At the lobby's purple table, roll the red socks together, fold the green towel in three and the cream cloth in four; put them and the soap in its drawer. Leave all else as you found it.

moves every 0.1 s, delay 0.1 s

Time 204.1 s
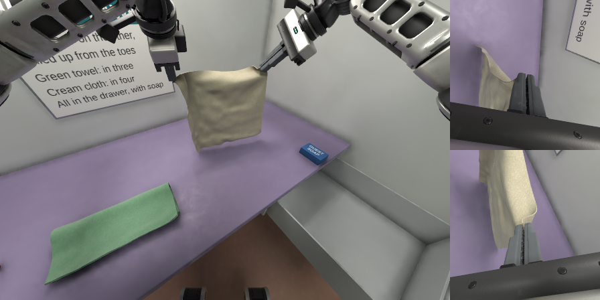C543 R527530372439573532477445580002e589517294 L464530354485584553477445580001e413512295 E500543

hold
hold
hold
hold
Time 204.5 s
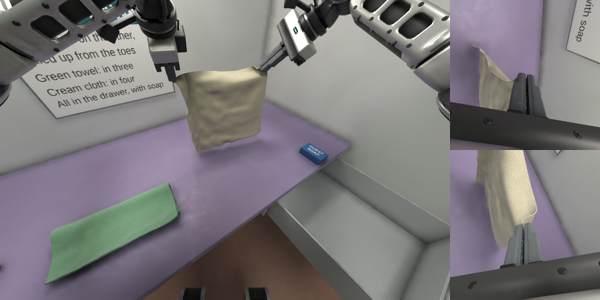C543 R527530372439573532477445580002e589517294 L464530354485584553477445580001e413512295 E500543

hold
hold
hold
hold
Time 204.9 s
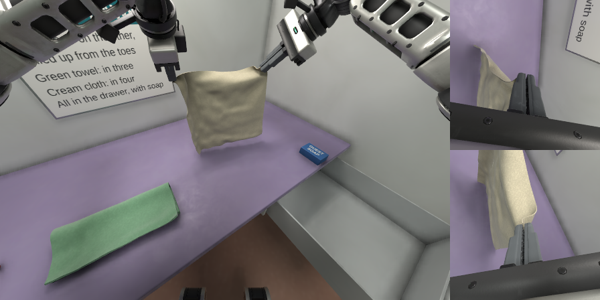C543 R527530372439573532477445580002e589517294 L464530354485584553477445580001e413512295 E500543

hold
hold
hold
hold
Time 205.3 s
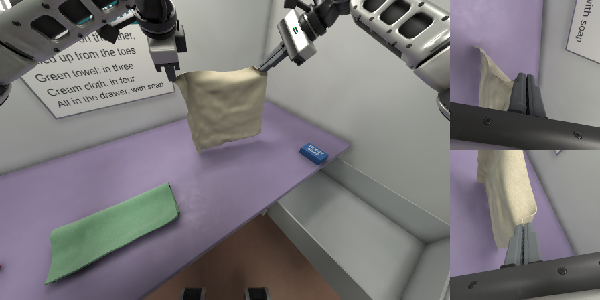C543 R527530372439573532477445580002e589517294 L464530354485584553477445580001e413512295 E500543

hold
hold
hold
hold
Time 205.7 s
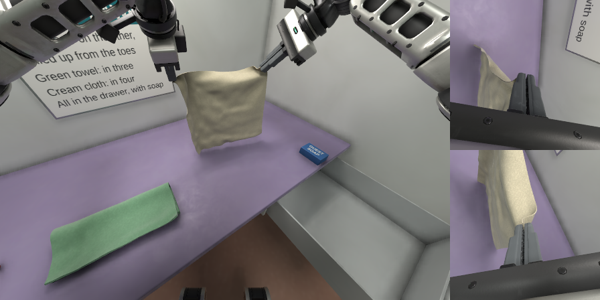C543 R527530372439573532477445580002e589517294 L464530354485584553477445580001e413512295 E500543

hold
hold
Le498492497
L501500500e496482493
Le495476490
